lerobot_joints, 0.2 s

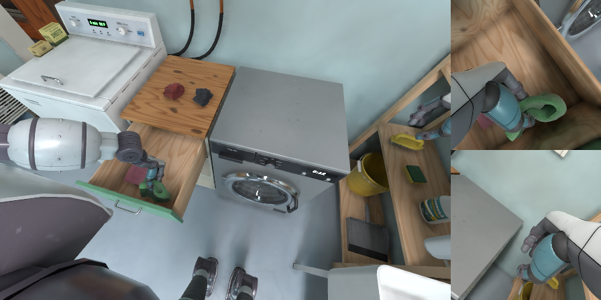R joints 22 61 4 119 57 -68 15, 630 -439 1081, 16 3 -99, 97 18 17, 27, tips 21 34 153, 30 82 154, 6 82 154. L joints 52 81 -85 121 53 -55 51, 315 403 747, -58 0 -81, -81 0 58, 10, tips 20 -34 155, 30 -66 155, 6 -64 154. Torso joints 531. Base. Head 17 58. Camera 141 20 1492, 50 15 -85, 30 -96 0
{"right_j1.pos": 22.2, "right_j2.pos": 61.1, "right_j3.pos": 4.0, "right_j4.pos": 118.6, "right_j5.pos": 57.5, "right_j6.pos": -67.7, "right_j7.pos": 14.6, "right_grip.pos": 22, "right_thumb_x.pos": 21.3, "right_thumb_y.pos": 34.5, "right_thumb_z.pos": 153.3, "right_index_x.pos": 29.9, "right_index_y.pos": 81.6, "right_index_z.pos": 154.3, "right_middle_x.pos": 6.0, "right_middle_y.pos": 81.5, "right_middle_z.pos": 154.5, "left_j1.pos": 52.5, "left_j2.pos": 81.4, "left_j3.pos": -84.7, "left_j4.pos": 121.2, "left_j5.pos": 53.4, "left_j6.pos": -55.1, "left_j7.pos": 51.3, "left_grip.pos": 9, "left_thumb_x.pos": 20.0, "left_thumb_y.pos": -34.3, "left_thumb_z.pos": 154.6, "left_index_x.pos": 29.6, "left_index_y.pos": -65.9, "left_index_z.pos": 154.7, "left_middle_x.pos": 5.7, "left_middle_y.pos": -63.9, "left_middle_z.pos": 154.3, "t1.pos": 531.0, "forward.pos": 0.0, "left.pos": 0.0, "turn_left.pos": 0.0, "pan.pos": 17.2, "tilt.pos": 58.4}

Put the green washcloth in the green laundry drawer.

{"right_j1.pos": 22.2, "right_j2.pos": 61.1, "right_j3.pos": 4.1, "right_j4.pos": 118.6, "right_j5.pos": 57.5, "right_j6.pos": -67.7, "right_j7.pos": 14.6, "right_grip.pos": 22, "right_thumb_x.pos": 21.3, "right_thumb_y.pos": 34.6, "right_thumb_z.pos": 153.2, "right_index_x.pos": 30.0, "right_index_y.pos": 81.6, "right_index_z.pos": 154.4, "right_middle_x.pos": 6.0, "right_middle_y.pos": 81.5, "right_middle_z.pos": 154.5, "left_j1.pos": 51.6, "left_j2.pos": 79.5, "left_j3.pos": -84.2, "left_j4.pos": 118.8, "left_j5.pos": 54.1, "left_j6.pos": -55.5, "left_j7.pos": 50.3, "left_grip.pos": 0, "left_thumb_x.pos": 22.1, "left_thumb_y.pos": -51.7, "left_thumb_z.pos": 150.4, "left_index_x.pos": 29.7, "left_index_y.pos": -59.1, "left_index_z.pos": 152.5, "left_middle_x.pos": 6.1, "left_middle_y.pos": -59.6, "left_middle_z.pos": 152.5, "t1.pos": 530.6, "forward.pos": 0.0, "left.pos": 0.0, "turn_left.pos": 0.0, "pan.pos": 17.1, "tilt.pos": 58.3}
